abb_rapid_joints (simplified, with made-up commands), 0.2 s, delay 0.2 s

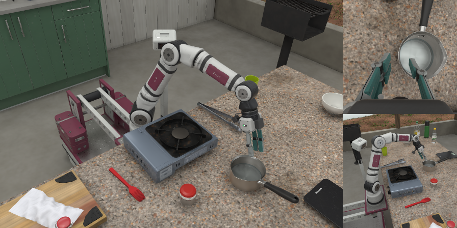R joints -45 20 -33 87 1 53 10, 940 166 867, 42 -6 -91, 9 -99 10, 42. Torso joints 81. Camera 1395 -636 1719, -61 49 -62, 62 79 2
MoveAbsJ [-45.4,19.5,-32.5,87.4,0.6,52.8,9.9], v10, fine, tool0;
g_MoveTo 42.2;
Set_torso [81.3];

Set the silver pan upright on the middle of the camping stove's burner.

MoveAbsJ [-42.5,23.7,-31.3,89.0,2.8,46.7,8.6], v150, fine, tool0;
g_MoveTo 38.1;
